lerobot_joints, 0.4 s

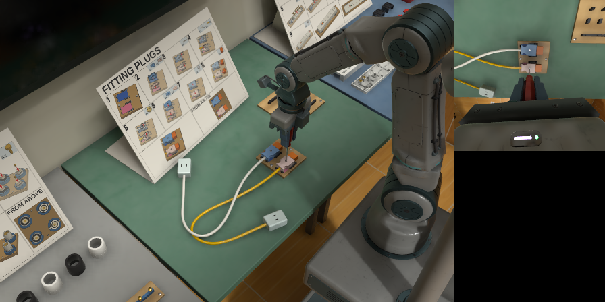R joints -20 6 -23 133 4 42 -8, 395 -10 876, 0 0 -100, 5 -100 0, 20. Torso joints 412. Base. Camera -127 784 1932, 44 -48 -76, -75 -66 -2
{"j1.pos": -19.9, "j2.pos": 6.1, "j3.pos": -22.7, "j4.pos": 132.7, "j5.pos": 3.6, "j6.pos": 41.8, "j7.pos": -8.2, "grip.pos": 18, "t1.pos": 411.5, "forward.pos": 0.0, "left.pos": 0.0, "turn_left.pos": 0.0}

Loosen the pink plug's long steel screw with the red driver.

{"j1.pos": -14.7, "j2.pos": 6.2, "j3.pos": -17.2, "j4.pos": 132.6, "j5.pos": 2.6, "j6.pos": 42.1, "j7.pos": -58.6, "grip.pos": 14, "t1.pos": 411.4, "forward.pos": 0.0, "left.pos": 0.0, "turn_left.pos": 0.0}
